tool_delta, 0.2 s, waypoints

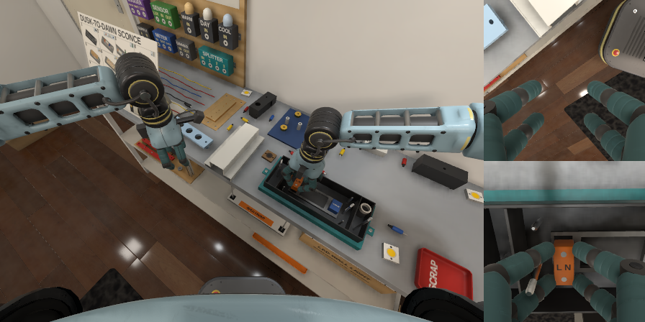R 168 520 288, 0 100 0, 82 0 -58, 15, tips 19 -16 130, 19 15 130, -19 15 130, -19 -16 130. L -170 418 310, 0 100 4, 29 4 -95, 42, tips 18 29 131, 19 -29 131, -19 -29 131, -19 29 131. Base. Head 0 55. Camera 1368, 0 82 57, 100 0 0

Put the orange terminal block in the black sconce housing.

R500500508501500500486t500508497i500487494m500487494r500514494 L500500499500499501501t500500500i500500500m500501500r500499500 B500500501 E501500
